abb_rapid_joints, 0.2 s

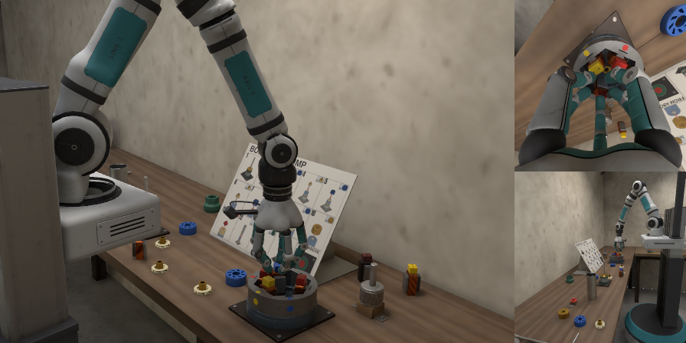R joints 35 21 133 2 24 -28, 380 -217 132, 4 -1 -100, 99 -14 4, 33, tips 0 -24 147, 23 -8 146, 14 20 146, -14 20 146, -23 -8 146. Torso joints 724. Base. Camera -412 -896 638, 70 66 -28, 69 -72 2
MoveAbsJ [34.6,20.8,132.7,1.6,24.3,-28.0], vmax, fine, tool0;
g_MoveTo 32.6;
Set_thumb [0.0,-24.5,146.7];
Set_index [23.2,-7.8,146.0];
Set_middle [14.2,19.6,146.2];
Set_ring [-14.2,19.7,146.0];
Set_little [-23.0,-7.7,146.1];
Set_torso [723.6];
Set_base [0.0,0.0,0.0];

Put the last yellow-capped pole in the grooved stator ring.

MoveAbsJ [33.8,20.2,131.2,1.1,19.4,-23.3], vmax, fine, tool0;
g_MoveTo 33.7;
Set_thumb [0.0,-24.7,146.9];
Set_index [24.0,-7.7,147.0];
Set_middle [14.8,20.1,146.7];
Set_ring [-14.9,20.2,146.6];
Set_little [-24.0,-7.4,146.8];
